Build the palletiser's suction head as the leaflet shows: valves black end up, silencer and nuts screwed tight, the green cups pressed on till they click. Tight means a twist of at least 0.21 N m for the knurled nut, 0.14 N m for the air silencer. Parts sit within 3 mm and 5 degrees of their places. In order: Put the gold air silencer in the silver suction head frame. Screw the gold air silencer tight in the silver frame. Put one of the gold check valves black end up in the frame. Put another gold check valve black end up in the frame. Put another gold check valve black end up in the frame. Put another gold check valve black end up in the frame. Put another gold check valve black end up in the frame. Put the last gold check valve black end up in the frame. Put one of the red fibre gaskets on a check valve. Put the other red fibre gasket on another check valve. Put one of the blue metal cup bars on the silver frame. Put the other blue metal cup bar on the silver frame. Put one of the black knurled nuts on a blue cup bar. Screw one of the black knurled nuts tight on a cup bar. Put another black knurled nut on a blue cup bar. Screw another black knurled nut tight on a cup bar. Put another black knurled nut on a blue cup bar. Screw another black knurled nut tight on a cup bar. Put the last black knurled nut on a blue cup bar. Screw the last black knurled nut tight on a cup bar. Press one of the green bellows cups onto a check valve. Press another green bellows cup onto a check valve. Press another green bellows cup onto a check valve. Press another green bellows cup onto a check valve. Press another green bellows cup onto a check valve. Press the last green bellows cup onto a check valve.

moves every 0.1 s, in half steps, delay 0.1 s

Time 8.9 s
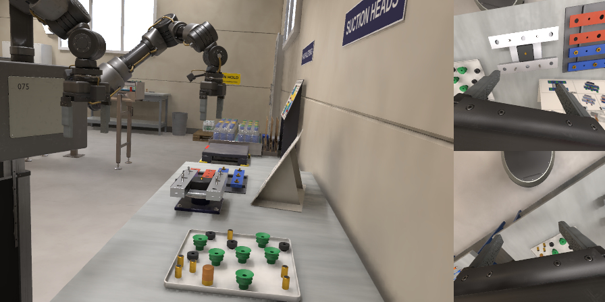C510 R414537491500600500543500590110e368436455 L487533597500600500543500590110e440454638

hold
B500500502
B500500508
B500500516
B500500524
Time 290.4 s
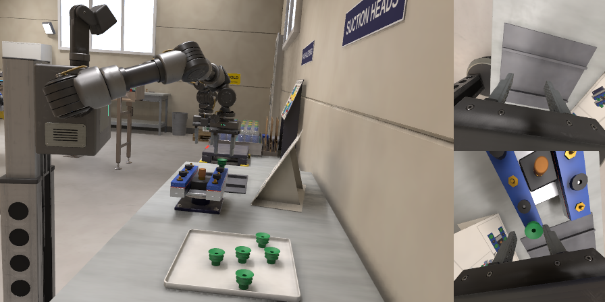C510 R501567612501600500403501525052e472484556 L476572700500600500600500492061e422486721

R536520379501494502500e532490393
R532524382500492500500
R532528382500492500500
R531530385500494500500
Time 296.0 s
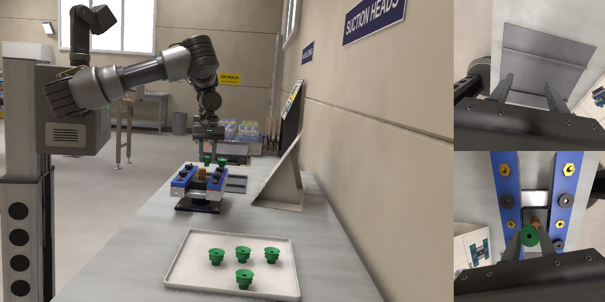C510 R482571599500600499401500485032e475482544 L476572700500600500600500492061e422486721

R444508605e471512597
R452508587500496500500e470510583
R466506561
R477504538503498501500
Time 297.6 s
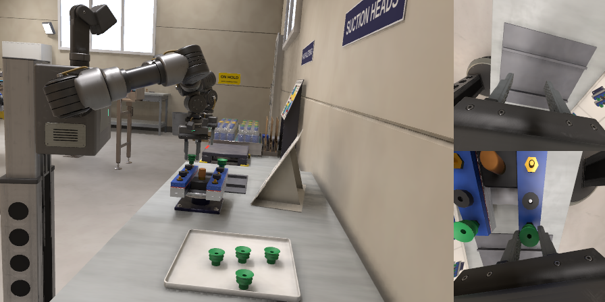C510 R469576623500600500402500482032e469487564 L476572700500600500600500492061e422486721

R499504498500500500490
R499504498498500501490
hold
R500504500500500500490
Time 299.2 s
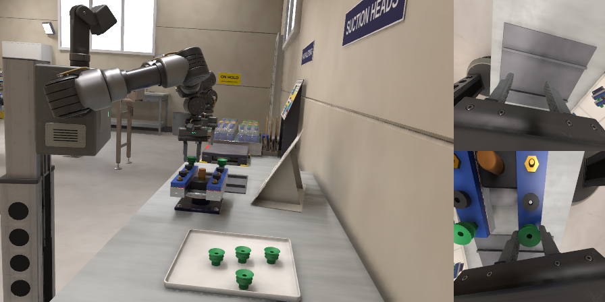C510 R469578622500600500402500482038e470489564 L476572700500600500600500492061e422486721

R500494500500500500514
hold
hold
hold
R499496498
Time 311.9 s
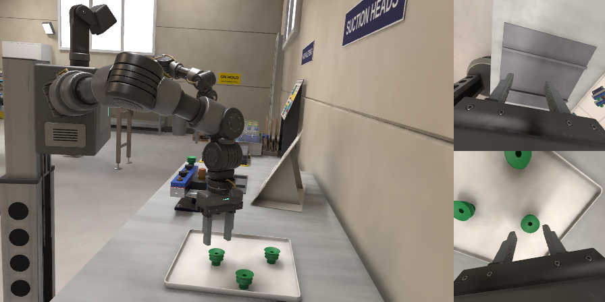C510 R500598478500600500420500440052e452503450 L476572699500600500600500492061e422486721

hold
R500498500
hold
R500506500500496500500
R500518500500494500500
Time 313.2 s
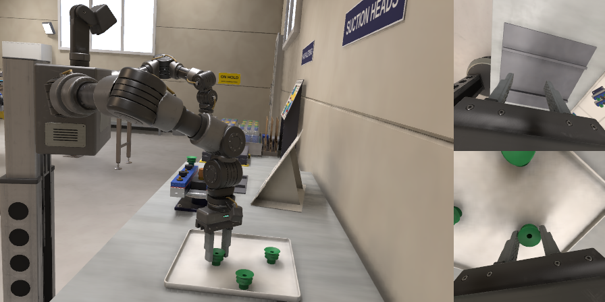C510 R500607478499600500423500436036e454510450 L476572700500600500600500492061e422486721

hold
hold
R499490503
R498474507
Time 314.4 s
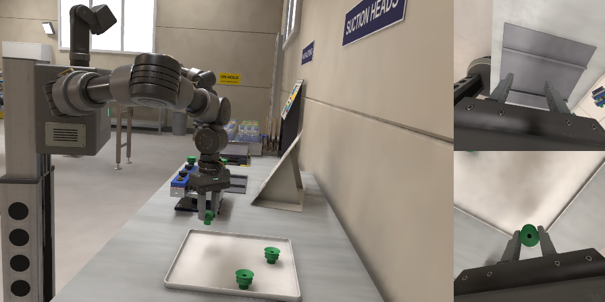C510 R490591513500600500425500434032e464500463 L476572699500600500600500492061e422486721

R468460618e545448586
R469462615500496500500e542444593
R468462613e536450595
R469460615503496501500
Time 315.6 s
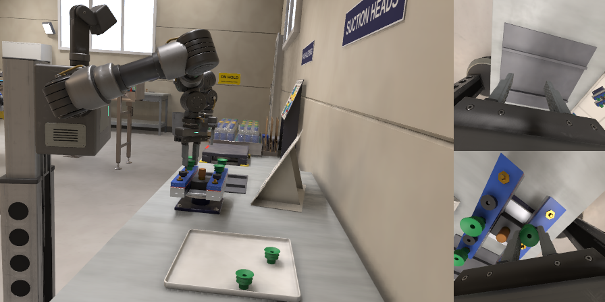C510 R470572585500600500430500429032e477480528 L476572700500600500600500492061e422486721

R481502571501498502500
R488508543
R496510518
hold
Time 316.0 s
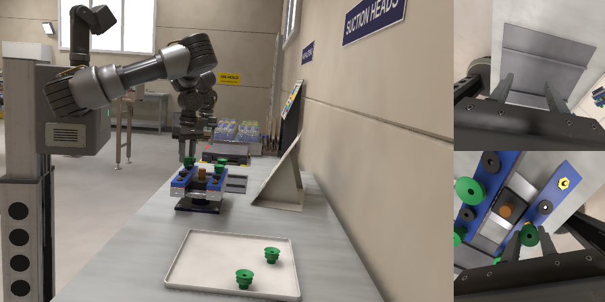C510 R467573595499600499431499428034e476482539 L476572700500600500600500492061e422486721

R500500500
hold
R500498500499500498494
hold
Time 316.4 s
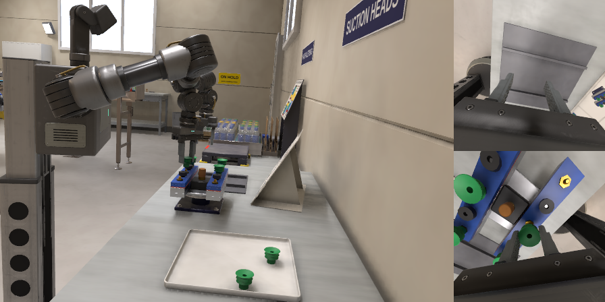C510 R467573595500600500431500428037e476481539 L476572700500600500600500492061e422486721

R499502498
R499508498
R501514497
R502516499
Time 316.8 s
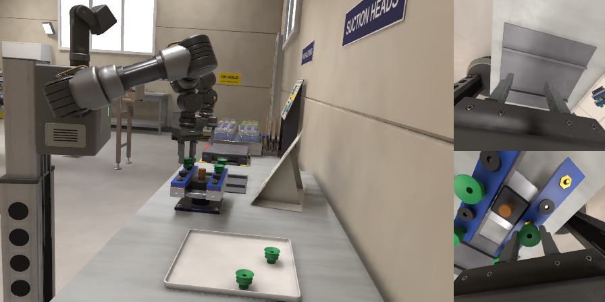C510 R467574595500600499431500428038e477482539 L476572700500600500600500492061e422486721

R500514500
hold
R500502500502500499490
hold
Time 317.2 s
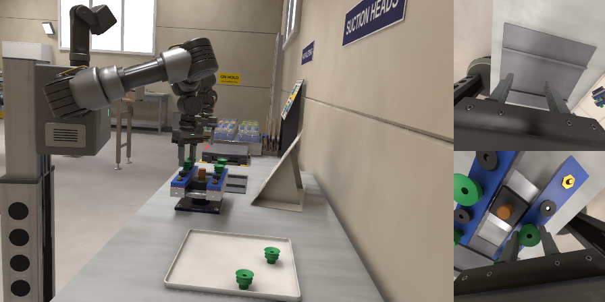C510 R467576595500600500431500428038e477484539 L476572700500600500600500492061e422486721

hold
hold
R500502500
R500510500
R500518500
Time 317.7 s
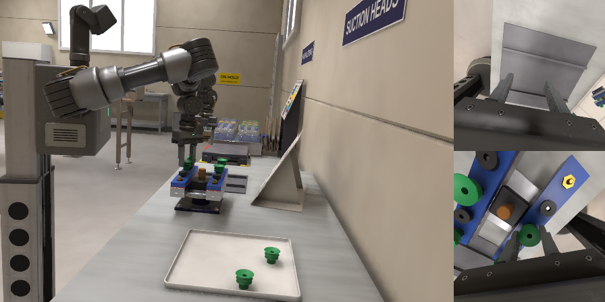C510 R467577595500600500431500428038e477485539 L476572700500600500600500492061e422486721

R500520500
R500522500
R500524500
R500522500
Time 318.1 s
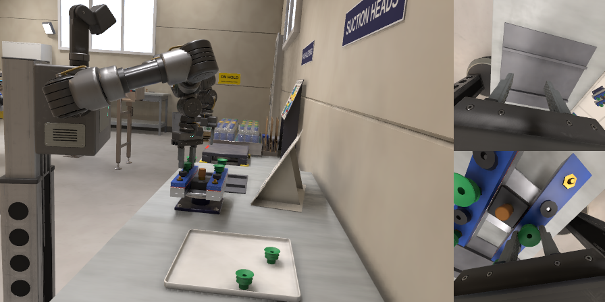C510 R467578595500600500431500428038e478485539 L476572699500600500600500492061e422486721

R500514500
R500504500
R500498500
R500494500
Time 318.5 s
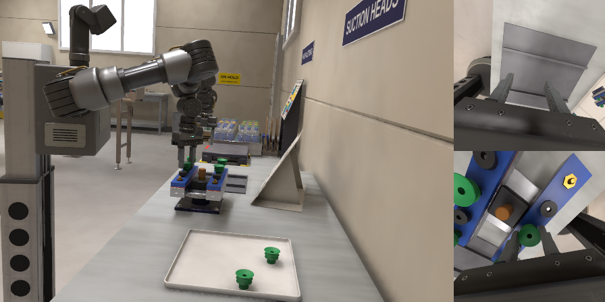C510 R467578595500600500431500428038e478485539 L476573700500600500600500492061e422486721

R500492500
hold
hold
R500492500500498500514
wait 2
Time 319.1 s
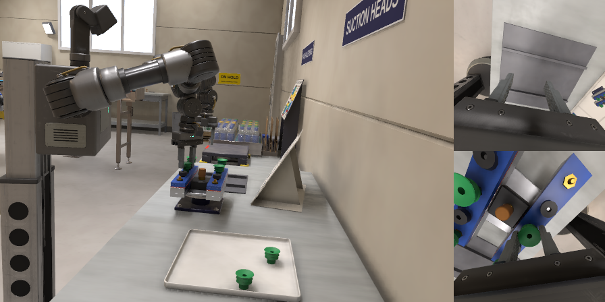C510 R467578595500600500431500428042e478485539 L476572700500600500600500492061e422486721

hold
R499490498
R501472497
R510460481
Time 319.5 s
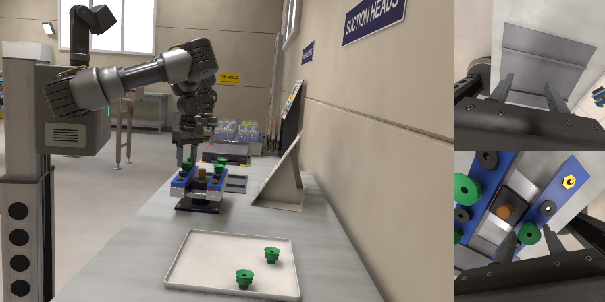C510 R467575595500600500431500427052e477483538 L476572700500600500600500492061e422486721

R526462455e496470448
R545478423e501478419
R560502400
R569516389
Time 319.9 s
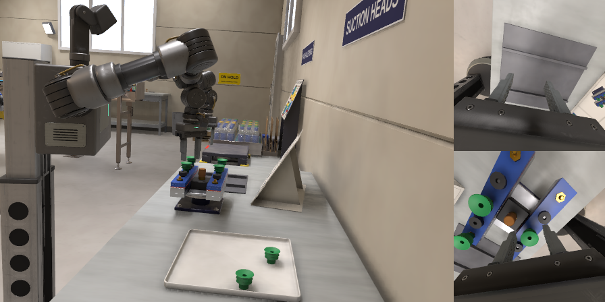C510 R474569584500600500431500427052e477479523 L476572700500600500600500492061e422486721

R568522387
R567524389
R567526389e491518410
R566528387498498501500
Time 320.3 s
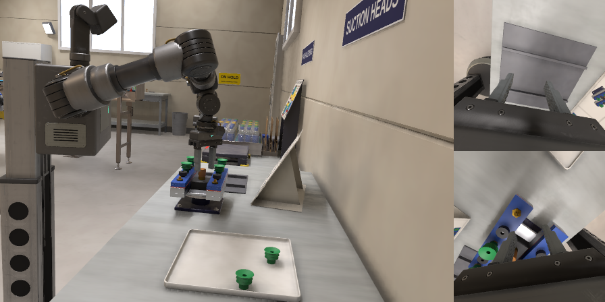C510 R488574561500600500431500427052e477483502 L476572700500600500600500492061e422486721

R567530389
R567534389
R567534389499500498500
R567534389e485522446
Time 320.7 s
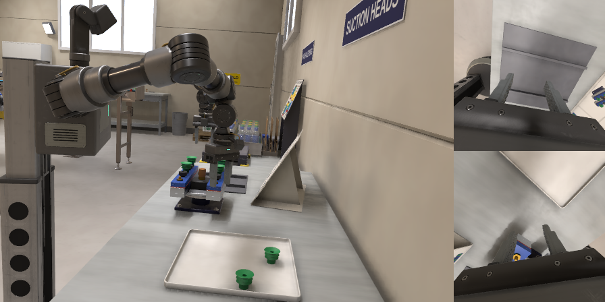C510 R502580539499600500432499427052e475489487 L476572699500600500600500492061e422486721

R565534392
R565534392
R567536391
R567536391499498498500e502544480
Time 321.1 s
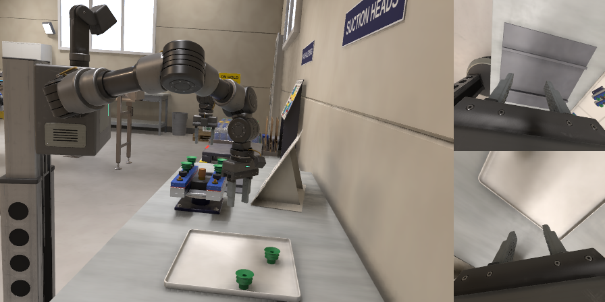C510 R516588516499600500432499427052e473495479 L476572700500600500600500492061e422486721

R567536391
R564534399e508546499
R558530412e516546515
R544522431
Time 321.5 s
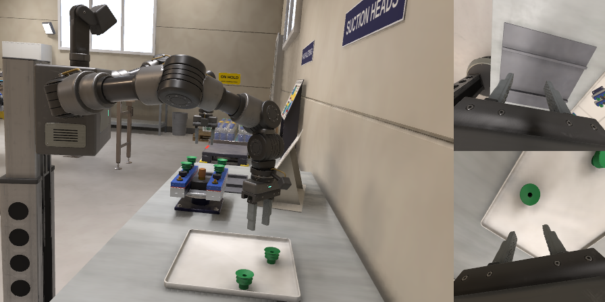C510 R530595494499600500433500426052e475504479 L476572699500600500600500492061e422486721

R531514455
R517508477
hold
hold
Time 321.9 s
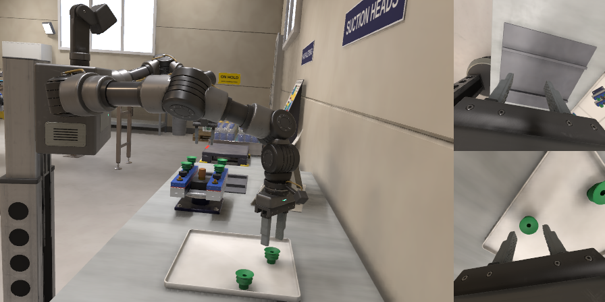C510 R535598485500600500433500426052e477508482 L476572699500600500600500492061e422486721

hold
hold
R502512499
R502524499
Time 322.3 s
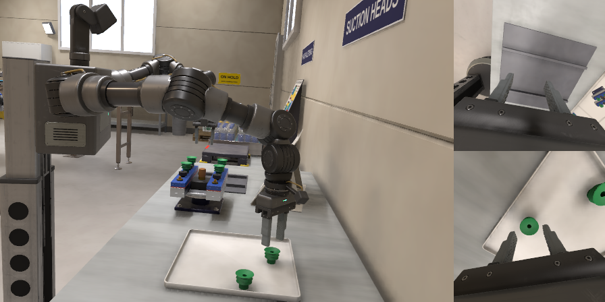C510 R536598485500600500433500426052e477508482 L476572700500600500600500492061e422486721

R500536500
R500540500e503532503
R500534500e501534504
R500522500500500500479e499524504
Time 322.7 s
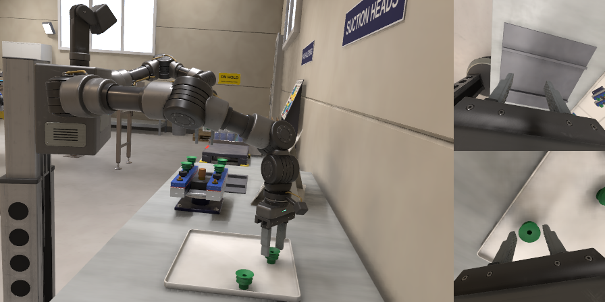C510 R536606485500600500433500426052e477514483 L476572699500600500600500492061e422486721

R500510500e503516501
Re499504503
hold
hold
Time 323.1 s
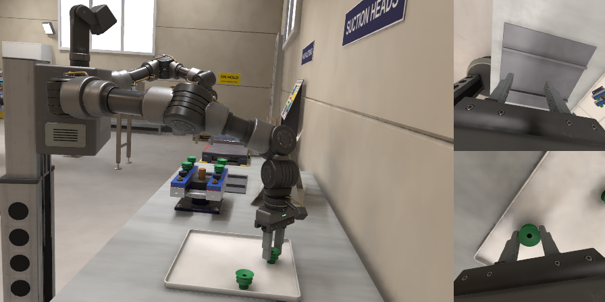C510 R536607485500600500433500426035e478516484 L476572699500600500600500492061e422486721

R500502500
R500498500
R498482505
R491464516
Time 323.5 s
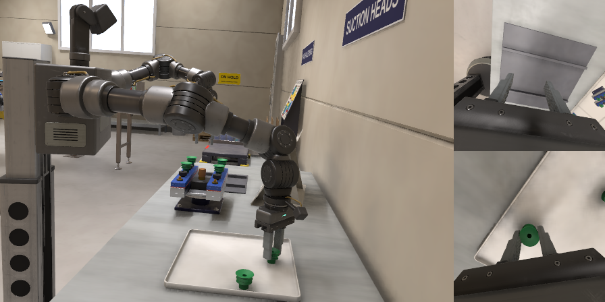C510 R536606486500600500433500426032e478515483 L476572699500600500600500492061e422486721

R475452549
R459448581500498500500
R450448603
R446450611e493456498
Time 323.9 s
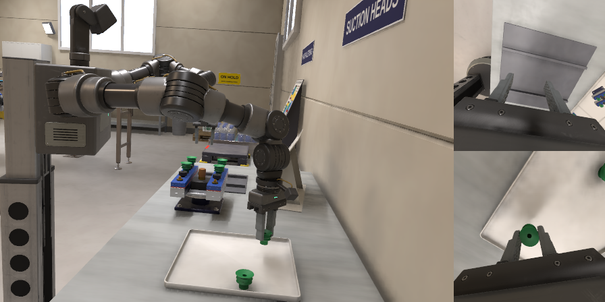C510 R528596500500600499433500425032e475507478 L476572699500600500600500492061e422486721

R445452613501498502500e502454516
R444454611501498502500e503446527
R443452614e507448538
R442454612501498502500e510456545
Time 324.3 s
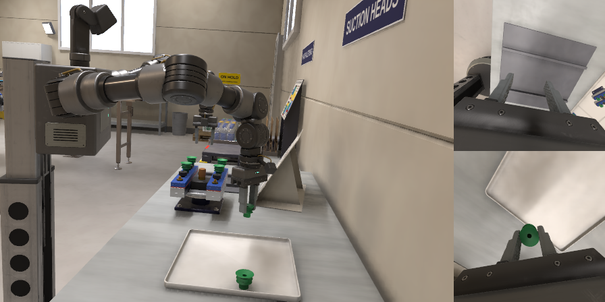C510 R517586523501600499434500425032e475497483 L476572699500600500600500492061e422486721

R444452616e509448556
R443452614501498502500e510450564
R443452614501498502500e510456569
R444456611e508462571
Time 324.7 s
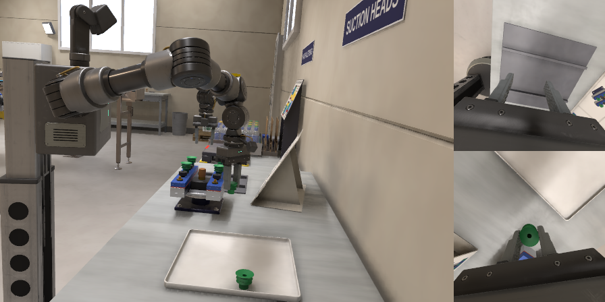C510 R505577546501600499435500424032e477487495 L476572700500600500600500492061e422486721

R448466604501498502500e502456578
R455480588e501466570
R470496559e502486548
R484508533
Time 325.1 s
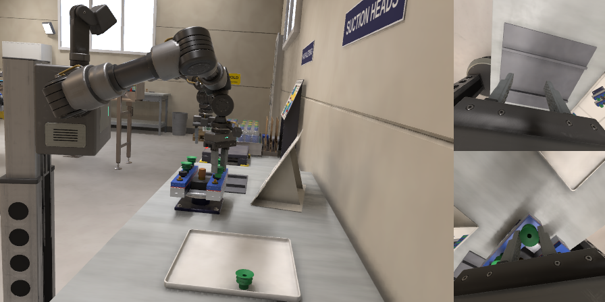C510 R496572564500600499436500423033e477481509 L476572700500600500600500492061e422486721

R494510513
hold
hold
hold
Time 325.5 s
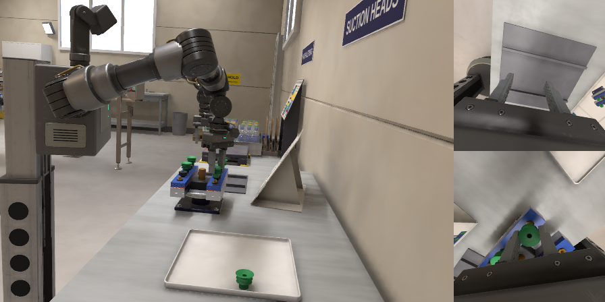C510 R495573565500600500436500423036e478482511 L476572699500600500600500492061e422486721

R498500501500500500493
R499504498
R499510498
R499514498
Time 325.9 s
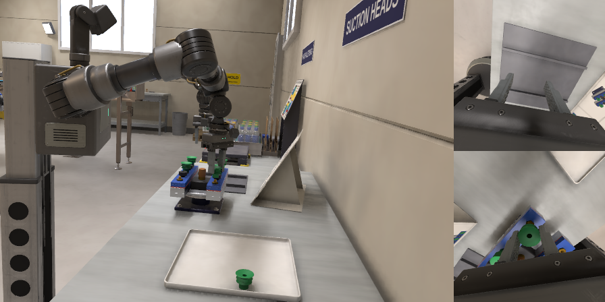C510 R495574565500600500436500423037e478482511 L476572700500600500600500492061e422486721

R497516499
R497512499
hold
R500500500
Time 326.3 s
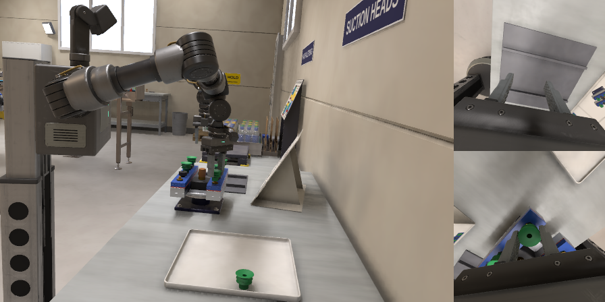C510 R494576565500600500436500423038e479484511 L476572700500600500600500492061e422486721

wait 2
R500502500
R500510500
R500518500
R500520500
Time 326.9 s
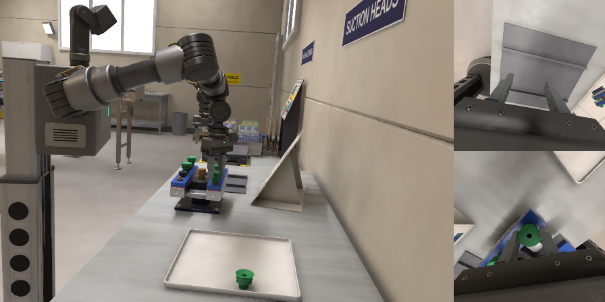C510 R494577565500600500436500423038e479485511 L476572699500600500600500492061e422486721

R500524500
R499526498
hold
R498514501
R498506501
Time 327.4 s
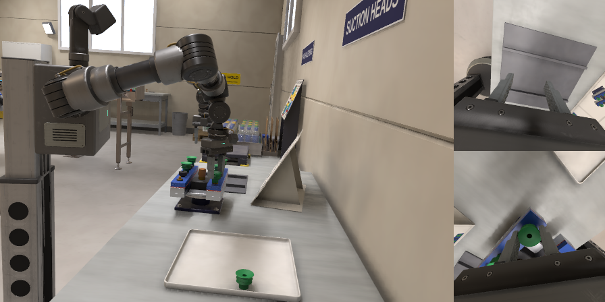C510 R495578565501600500436500423038e479485511 L476572699500600500600500492061e422486721

R498500501
R498494501
R498492501
hold
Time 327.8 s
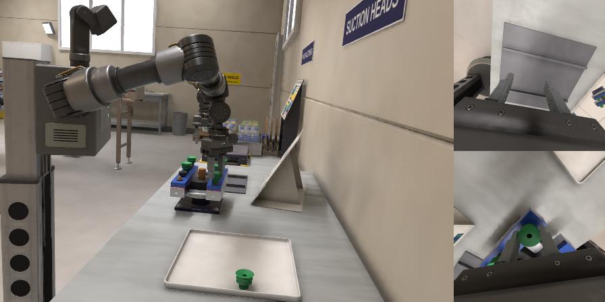C510 R495578565500600500436500423038e479485510 L476572700500600500600500492061e422486721

hold
R498492501501498502514
hold
hold
hold
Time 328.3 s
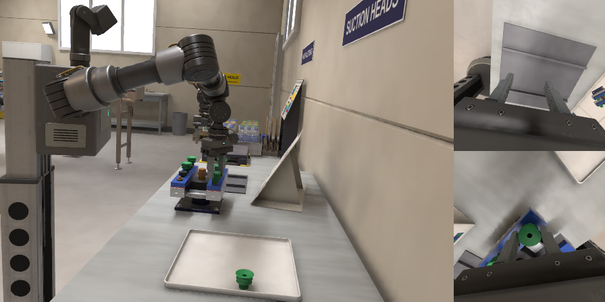C510 R495577565500600500436500423052e479484510 L476572700500600500600500492061e422486721

hold
hold
R501492497
R499470498
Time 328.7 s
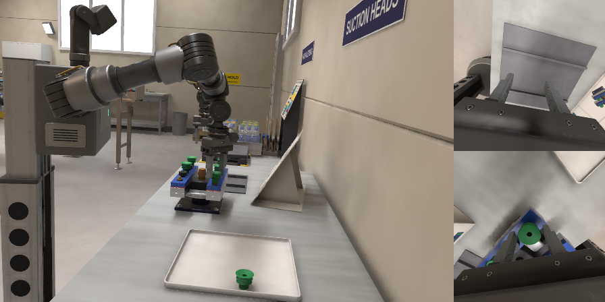C510 R494576565499600500437500423052e479484510 L476572700500600500600500492061e422486721

R503454484499502498500
R506448457500506500500e478462463
R513466423500510500500
R519496391500514500500
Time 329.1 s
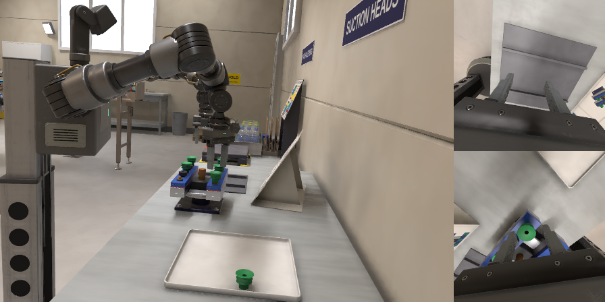C510 R496567557500600500434500425052e475478502 L476572700500600500600500492061e422486721

R522524371500516500500
R525534368500516500500
R525538372500514500500e472528410
R521540374498514501500e470528417
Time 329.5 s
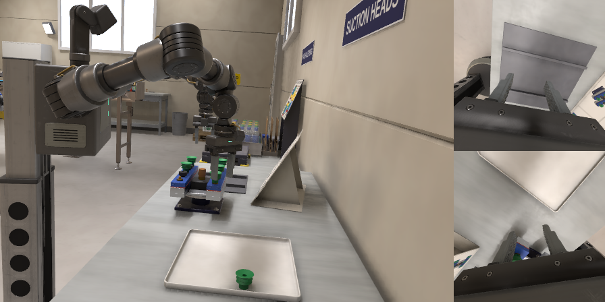C510 R501573531500600500426500433052e470483482 L476572699500600500600500492061e422486721

R521538374498516501500e468530422
R522540371500516500500e466532427
R523540373499516498500
R523540373499516498500
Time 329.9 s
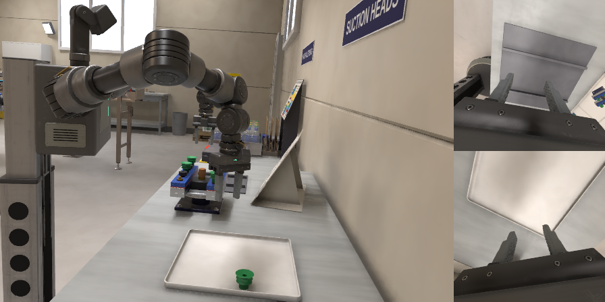C510 R506582504500600500419500442052e464490466 L476572699500600500600500492061e422486721

R523538373500516500500
R523538373498516501500
R523538373497514499500
R525538372499514498500e486540473
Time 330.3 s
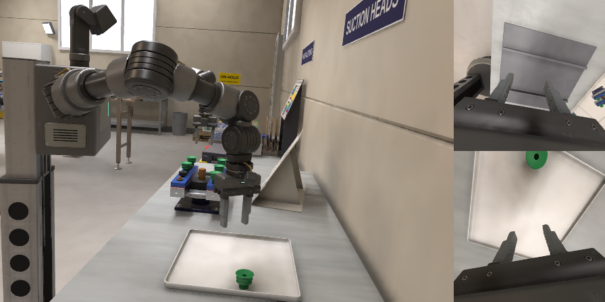C510 R511590478499600500413500451052e459497457 L476572700500600500600500492061e422486721

R521536380499514498500e493550479
R519534391497514499500
R515526416497512499500
R512516445
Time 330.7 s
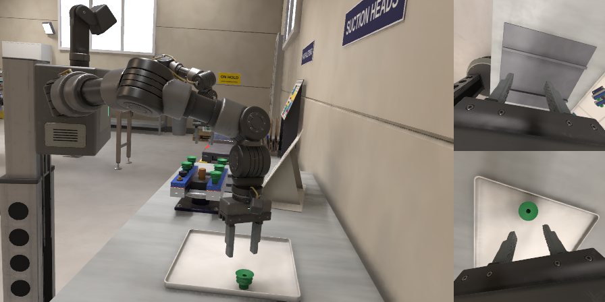C510 R515597456500600500409500460052e458506455 L476572699500600500600500492061e422486721

R507508472500504500500
hold
hold
hold
